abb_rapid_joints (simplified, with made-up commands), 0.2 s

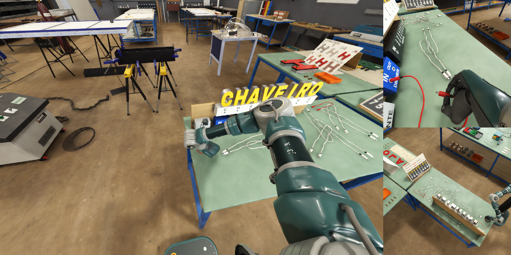R joints 86 30 -124 94 -117 90 37, 544 -219 54, 58 -20 -79, -58 -78 -23, 1, tips 16 34 106, 19 56 108, 7 44 65, -10 42 58, -22 41 53. Torso joints 764. Base. Head -11 46. Camera 133 -19 667, 68 -14 -72, -20 -98 0
MoveAbsJ [86.0,29.6,-123.8,93.6,-117.2,89.9,36.5], v10, fine, tool0;
g_MoveTo 0.8;
Set_thumb [16.4,34.3,106.3];
Set_index [18.5,56.0,108.1];
Set_middle [6.7,44.2,65.4];
Set_ring [-10.4,42.4,58.0];
Set_little [-21.6,41.1,52.5];
Set_torso [764.0];
Set_base [0.0,0.0,0.0];
Set_head [-11.5,45.8];

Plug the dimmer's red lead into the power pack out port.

MoveAbsJ [87.1,30.9,-125.5,94.5,-122.5,84.7,30.3], v100, fine, tool0;
g_MoveTo 0.0;
Set_thumb [16.4,37.4,105.1];
Set_index [19.7,51.4,105.4];
Set_middle [6.7,44.3,65.6];
Set_ring [-10.6,42.6,58.0];
Set_little [-20.9,40.4,52.2];
Set_head [-11.4,45.8];
